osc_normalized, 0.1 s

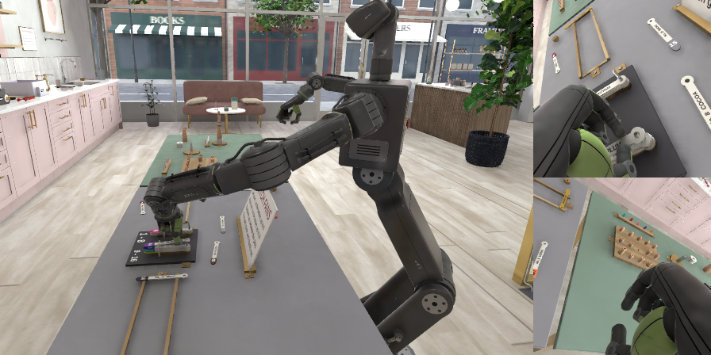R 431 -368 267, 1 0 -100, 98 20 1, 8, tips 18 30 107, 18 63 108, 6 43 74, -10 41 66, -21 39 60. L 489 396 43, -7 -5 -100, -55 84 0, 2, tips 17 -34 107, 19 -56 108, 7 -44 67, -10 -41 60, -22 -41 54. Base. Camera -92 1165 561, 36 -88 -32, -92 -38 2

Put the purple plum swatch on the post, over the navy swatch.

[0.000, 0.000, 0.000, 0.000, 0.000, 0.000, 0.83, 0.000, 0.000, 0.000, 0.000, 0.000, 0.000, 0.000, 0.000, 0.000, 0.000, 0.000, 0.000, 0.000, 0.000, 0.000, -0.001, 0.002, -0.024, 0.020, -0.036, 0.000, 1.00, 0.000, 0.000, 0.000, 0.000, 0.000, 0.000, 0.000, 0.000, 0.000, 0.000, 0.000, 0.000, 0.000, 0.000, 0.000, 0.000, 0.000, 0.000]
